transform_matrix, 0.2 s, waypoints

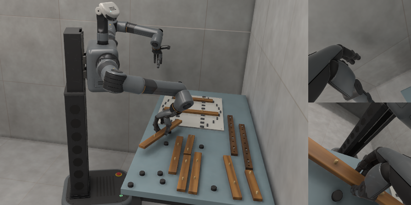R 331 -400 57, 0 2 -100, -72 69 2, 30, tips 17 23 123, 26 70 125, 6 70 124, -13 40 60. L 461 449 167, 0 0 -100, -26 -97 0, 96, tips 17 13 122, 29 -106 123, 6 -107 125, -18 -107 121. Base. Camera 20 -1840 814, 17 91 -38, 99 -16 4
right matrix: -0.693 -0.721 -0.004 0.331 -0.720 0.693 0.020 -0.400 -0.012 0.017 -1.000 0.057; gripper: 0.030; thumb: 0.017 0.023 0.123; index: 0.026 0.070 0.125; middle: 0.006 0.070 0.124; ring: -0.013 0.040 0.060
left matrix: 0.967 -0.256 0.001 0.461 -0.256 -0.967 0.001 0.449 0.000 -0.001 -1.000 0.167; gripper: 0.096; thumb: 0.017 0.013 0.122; index: 0.029 -0.106 0.123; middle: 0.006 -0.107 0.125; ring: -0.018 -0.107 0.121
base: 0.000 0.000 0.000

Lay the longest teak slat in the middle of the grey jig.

right matrix: -0.851 -0.525 0.012 0.361 -0.524 0.851 0.029 -0.356 -0.025 0.019 -0.999 0.060; gripper: 0.015; thumb: 0.018 0.038 0.120; index: 0.025 0.062 0.123; middle: 0.006 0.063 0.122; ring: -0.013 0.041 0.057
left matrix: 0.967 -0.256 0.001 0.461 -0.256 -0.967 0.000 0.449 0.001 0.000 -1.000 0.167
